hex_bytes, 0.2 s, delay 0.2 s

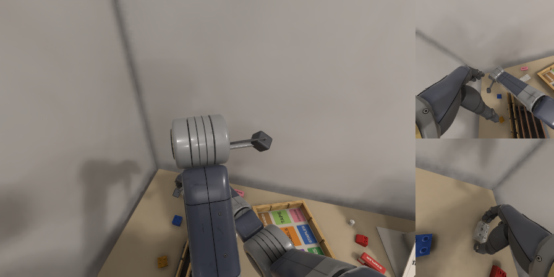R -94 739 509, 0 100 0, -65 0 76, 64, tips 15 7 125, 24 86 125, 6 86 126, -10 40 66, -22 39 59. L -13 379 310, 0 100 0, 15 0 -99, 96, tips 15 12 123, 21 -106 124, 4 -106 125, -13 -107 122, -28 -104 102. Base. Camera 760, 0 65 76, 100 0 0

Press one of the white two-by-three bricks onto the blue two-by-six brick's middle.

80080080080080080070980080F8008007E08008007E0801800800800800800800800800800800800800000800800800800800800800800800800800800800800800800800800
